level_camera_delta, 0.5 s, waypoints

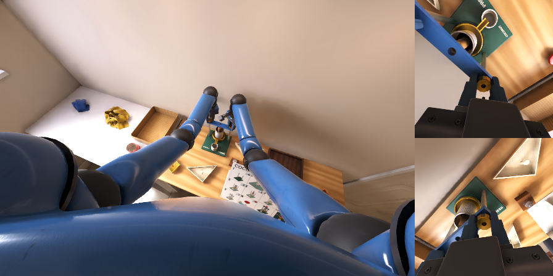R 156 736 509, 0 100 0, 57 0 -82, 26. L 17 736 565, 0 100 0, -96 0 -27, 26. Base. Camera 962, 0 87 50, 100 0 0

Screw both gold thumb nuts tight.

R500500501500414500515 L500500501500416500515 B500499500
